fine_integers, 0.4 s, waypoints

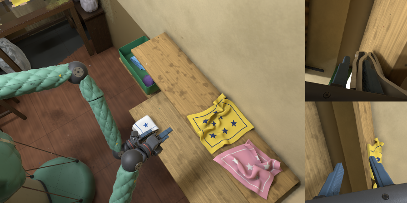R 802 -331 1123, 94 14 -31, 31 4 95, 50. L 787 -197 821, 100 0 1, 1 -5 -100, 24. Base. Camera 595 -554 2079, 23 37 -90, 83 -55 -2
80208,-33135,112283,13499,15594,11323,4996,78669,-19731,82124,-12420,11776,-12460,2441,0,0,0

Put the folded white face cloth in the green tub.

80202,-33149,112288,13500,15595,11323,4996,78679,-23783,82094,-12412,11772,-12460,2441,-1,0,2
